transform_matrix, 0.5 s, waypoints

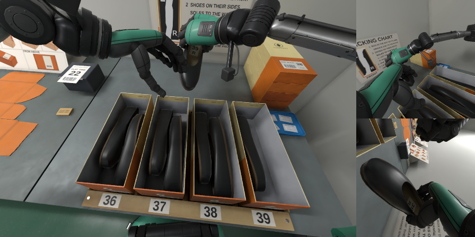R 632 -100 194, 76 -7 -64, 23 96 17, 50, tips 16 12 125, 20 77 126, 4 75 126, -13 74 121, -27 72 109. L 427 -16 220, -18 -53 -83, -72 64 -26, 64, tips 15 -7 125, 21 -86 126, 4 -86 126, -12 -86 122, -27 -88 109. Base. Head -5 41. Camera 175 -7 408, 60 -6 -80, -8 -100 2
right matrix: -0.603 0.233 0.763 0.632 0.277 0.958 -0.074 -0.100 -0.748 0.167 -0.642 0.194; gripper: 0.050; thumb: 0.016 0.012 0.125; index: 0.020 0.077 0.126; middle: 0.004 0.075 0.126; ring: -0.013 0.074 0.121; little: -0.027 0.072 0.109
left matrix: -0.669 -0.722 -0.180 0.427 -0.552 0.643 -0.531 -0.016 0.499 -0.256 -0.828 0.220; gripper: 0.064; thumb: 0.015 -0.007 0.125; index: 0.021 -0.086 0.126; middle: 0.004 -0.086 0.126; ring: -0.012 -0.086 0.122; little: -0.027 -0.088 0.109
base: 0.000 0.000 0.000
head: -0.080 0.711

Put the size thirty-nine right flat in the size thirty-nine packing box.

right matrix: -0.432 0.244 0.868 0.567 0.341 0.936 -0.093 -0.207 -0.835 0.255 -0.488 0.255; gripper: 0.035; thumb: 0.015 0.049 0.115; index: 0.020 0.056 0.121; middle: 0.004 0.063 0.122; ring: -0.012 0.070 0.121
left matrix: -0.040 -0.979 -0.200 0.459 -0.690 0.172 -0.703 -0.061 0.723 0.110 -0.682 0.234; ring: -0.012 -0.085 0.122; little: -0.028 -0.088 0.109
